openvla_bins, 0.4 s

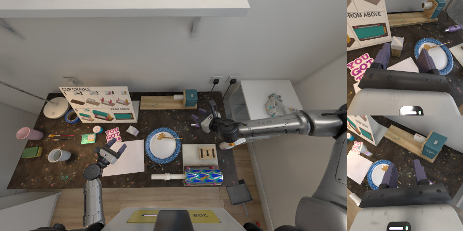R 124 -3 592, -53 -37 76, 76 -61 23, 40. L -318 164 674, 45 -68 59, 89 43 -18, 66. Base. Head 0 69. Camera 864, 0 -36 -93

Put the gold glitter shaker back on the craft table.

128 128 128 128 128 128 109 128 129 121 128 128 128 178 128 128 128 128 128
